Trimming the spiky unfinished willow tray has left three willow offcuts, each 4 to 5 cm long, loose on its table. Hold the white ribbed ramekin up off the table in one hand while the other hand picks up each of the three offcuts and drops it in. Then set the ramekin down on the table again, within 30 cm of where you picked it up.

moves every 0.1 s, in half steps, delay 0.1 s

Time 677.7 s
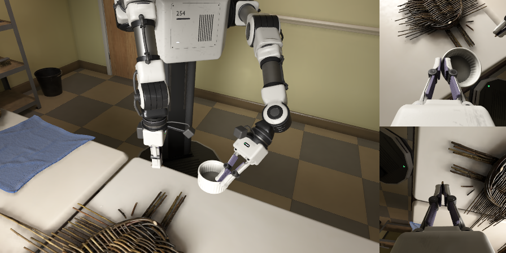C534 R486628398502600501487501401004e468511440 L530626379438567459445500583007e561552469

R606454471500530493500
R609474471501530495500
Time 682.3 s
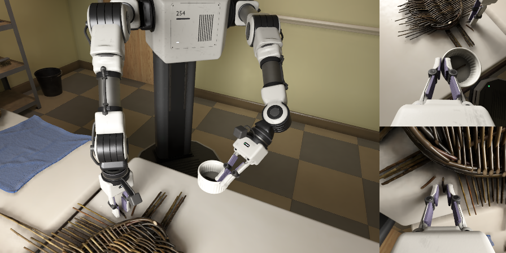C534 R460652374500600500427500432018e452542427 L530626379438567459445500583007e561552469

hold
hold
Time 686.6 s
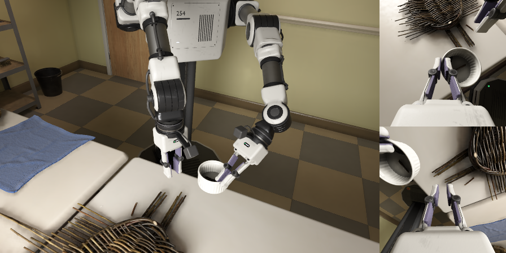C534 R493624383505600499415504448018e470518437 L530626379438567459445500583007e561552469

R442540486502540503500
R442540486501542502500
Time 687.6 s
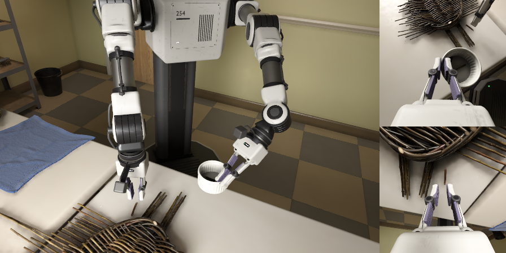C534 R470643379501600500401501512018e457532429 L530626379438567459445500583007e561552469

R493514497
hold
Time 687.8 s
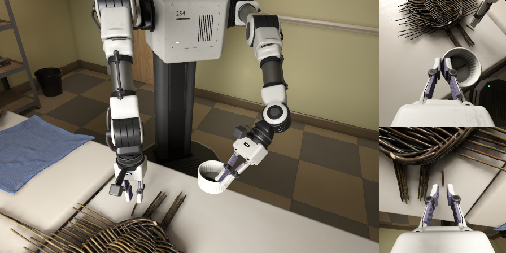C534 R469644379500600500401500516018e457533429 L530626379438567459445500583007e561552469

R499504498500500500500
hold
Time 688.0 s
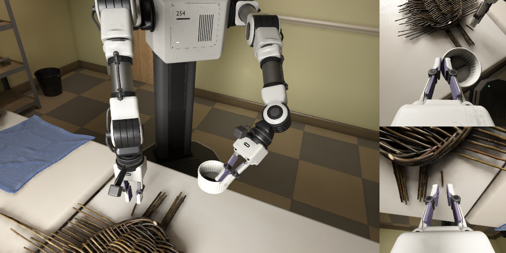C534 R469645379500600500401500516018e456533429 L530626379438567459445500583007e561552469

hold
R500518496500496500500
R500532493500492500500
R499540494500492500500
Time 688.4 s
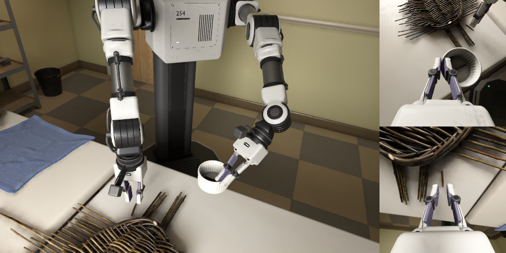C534 R469646379500600500401500514018e457535429 L530626379438567459445500583007e561552469

R500534496
R499526498
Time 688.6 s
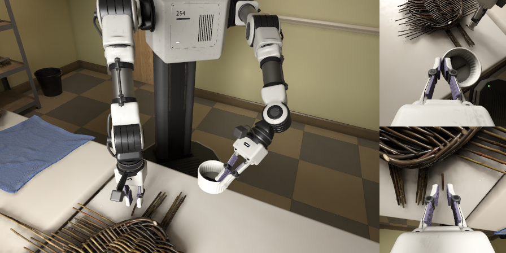C534 R469650378500600500401500512018e457538428 L530626379438567459445500583007e561552469

R499516498
R499510498
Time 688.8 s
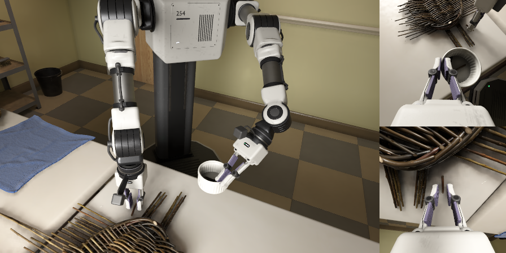C534 R469652378500600500401500512018e458539428 L530626379438567459445500583007e561552469

R499508498
hold
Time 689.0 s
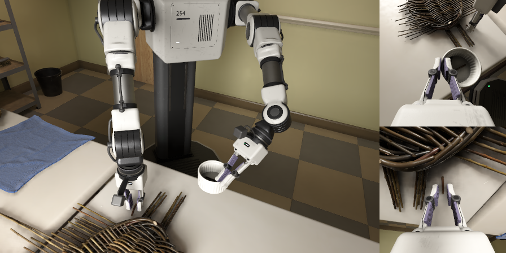C534 R469652378500600500401500512018e458540428 L530626379438567459445500583007e561552469

R499506498500500500482
hold
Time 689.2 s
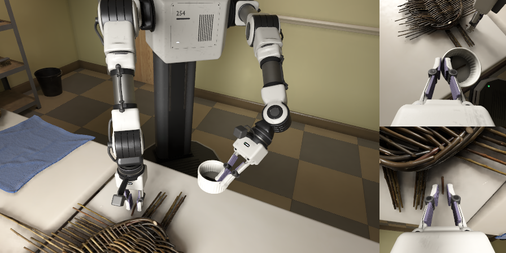C534 R469652378500600500401500512015e458540428 L530626379438567459445500583007e561552469

hold
hold
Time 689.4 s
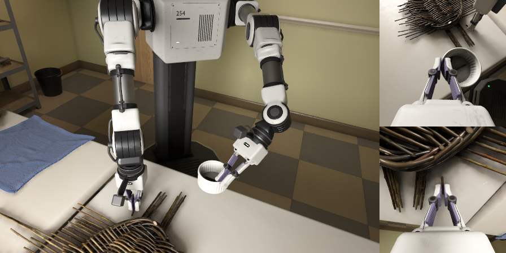C534 R469652378500600500401500512005e458540428 L530626379438567459445500583007e561552469

hold
hold
R501494497
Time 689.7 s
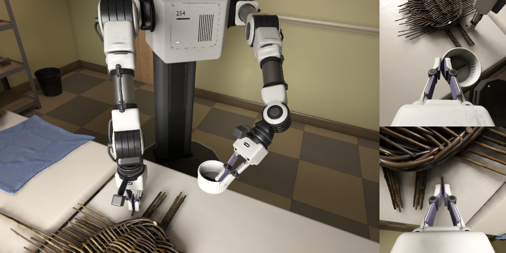C534 R469652378500600500401500512005e458540428 L530626379438567459445500583007e561552469

R503480498
R513452499
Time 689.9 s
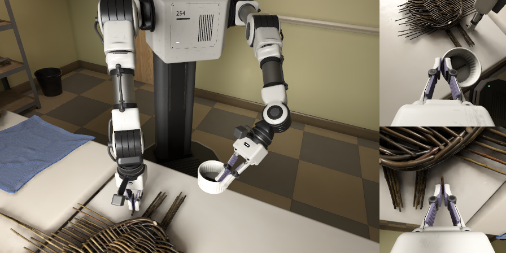C534 R469650378500600500401500512005e458538428 L530626379438567459445500583007e561552469

R528430504501500497500
R550418509
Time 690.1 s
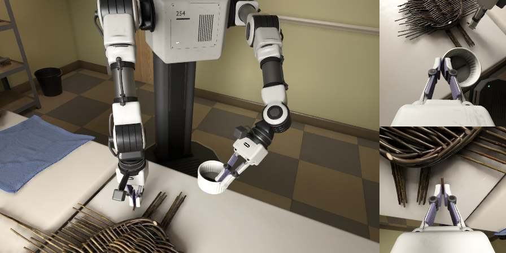C534 R472644379500600499401501512005e458532430 L530626379438567459445500583007e561552469

R568420512502502496500
R585424514502504496500
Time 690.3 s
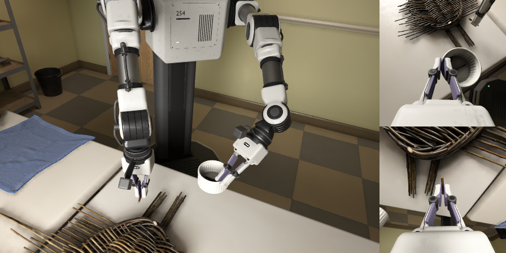C534 R478635380501600500401501512005e462526432 L530626379438567459445500583007e561552469

R594428516501502495500
R596432516501502495500
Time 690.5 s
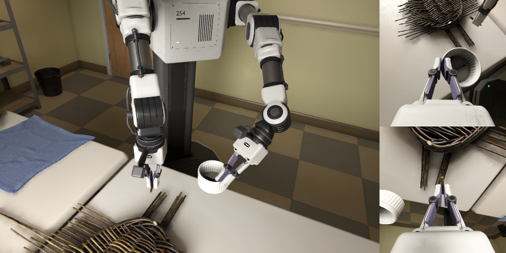C534 R487628382502600500401502513005e467520435 L530626379438567459445500583007e561552469

R599440517503502493500
R602456518503502493500
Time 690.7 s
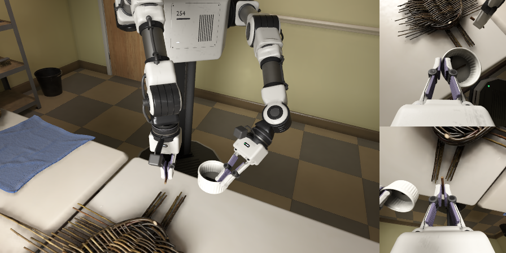C534 R497621384504600500401504514005e473517439 L530626379438567459445500583007e561552469

R607474519503502493500
R605498518501502495500
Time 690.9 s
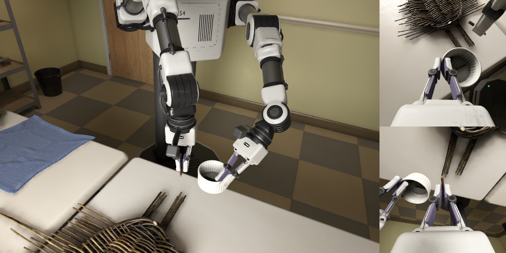C534 R507618386505600501401505515005e480516442 L530626379438567459445500583007e561552469

R595516515501502495500
R567530511
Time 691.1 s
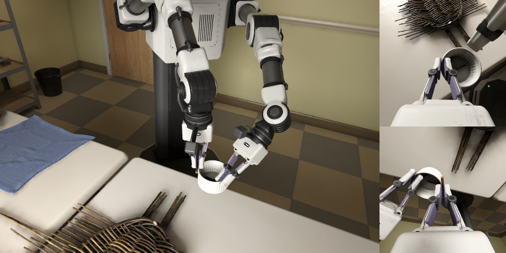C534 R517619388506600501401506515005e486518444 L530626379438567459445500583007e561552469

R539536507
R515534502
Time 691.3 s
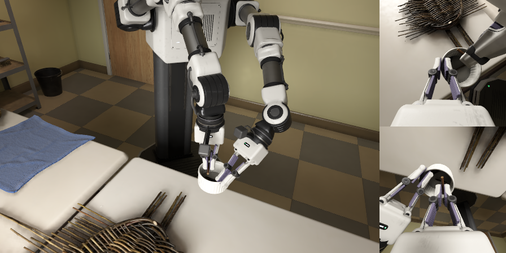C534 R521621389507600501401507516005e489521444 L530626379438567459445500583007e561552469

R504526500501500497510
R501516497499500498509
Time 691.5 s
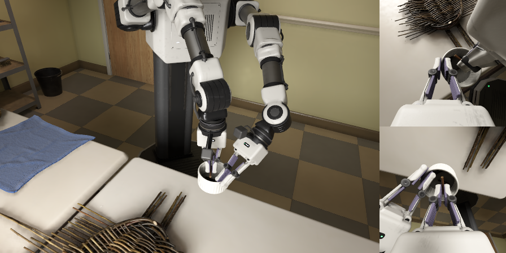C534 R522624389508600501401507516006e490523443 L530626379438567459445500583007e561552469

hold
R499504498500500500500
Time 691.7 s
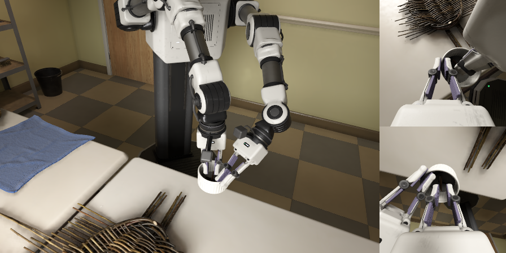C534 R522625389508600501402508516015e490523443 L530626379438567459445500583007e561552469

hold
R498502497
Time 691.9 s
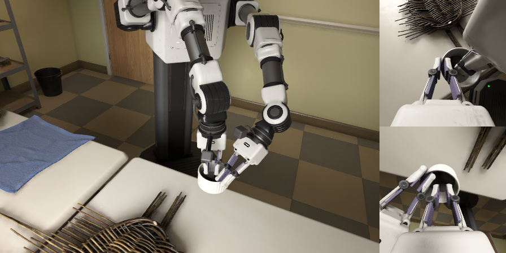C534 R522625389508600501402508516015e490523443 L530626379438567459445500583007e561552469

hold
hold
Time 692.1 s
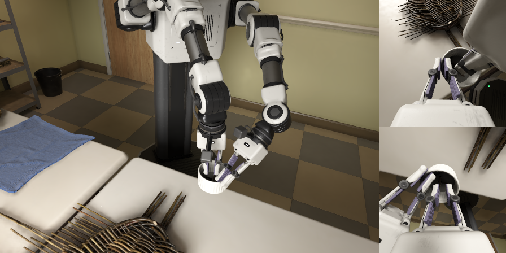C534 R522625389508600501402508516015e490523443 L530626379438567459445500583007e561552469

hold
R499492498
R495480499 L500506496500498500500
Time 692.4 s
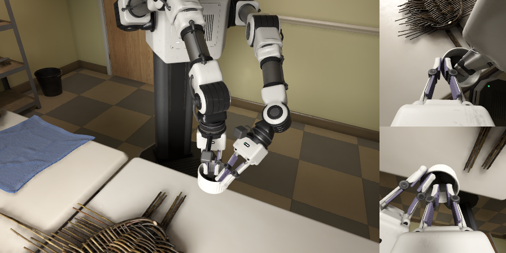C534 R522625389508600501402508516015e489523443 L530626379438567459445500583007e561552469

R480460498 L502514492500492500500
R460448499 L505528485500486500500
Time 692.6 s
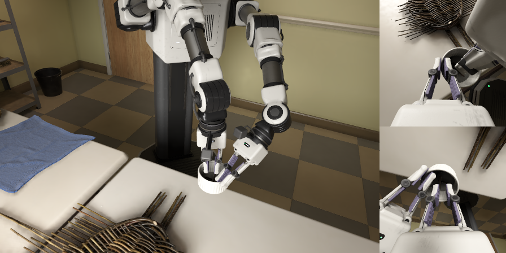C534 R522622389508600501402508516015e489520444 L530627379439567458444500583007e561552469

R435442497 L508542479500476500500
R413444499500500500540 L509554473500470500500
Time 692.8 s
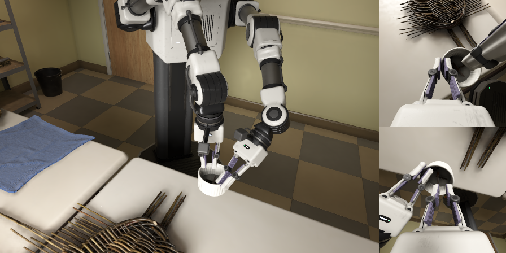C534 R517616389508600501402508516015e485514445 L531630378441567455440500580007e560555469

R404452500500500500540 L508560474502472499500
R404460500501500502540 L506558480502478499500
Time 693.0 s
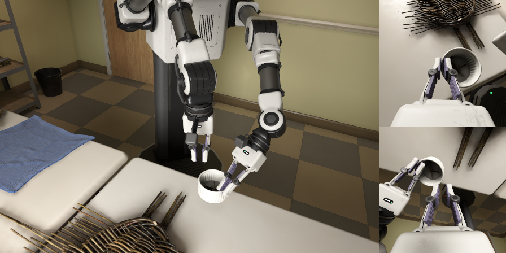C534 R509610389509600500402508516020e478508445 L532635376446567449432500573007e560559469

R423474500503500501540 L506550487500486500500
R445484498503500501540 L502538492
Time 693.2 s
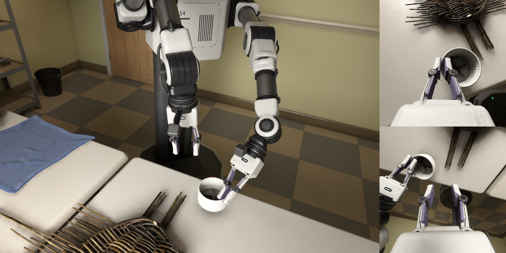C534 R500606389509600500402508515066e471504445 L532640374450568446427500569007e560564469

R473494498501500502527 L501524495
L500516496
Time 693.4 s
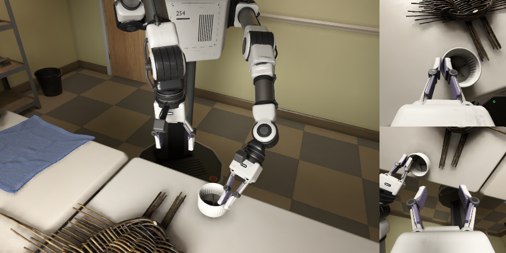C534 R495605389509600501402509515090e468503445 L533643374450567445426501567007e560566470

hold
hold
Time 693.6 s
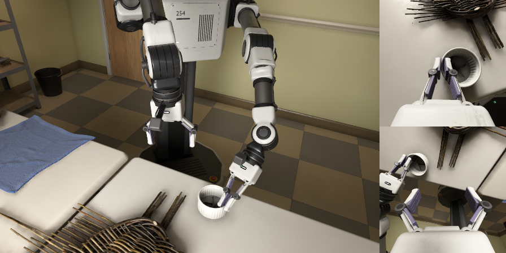C534 R495605389508600501402508516096e468502445 L533644374450567445426500567007e560567470

hold
hold
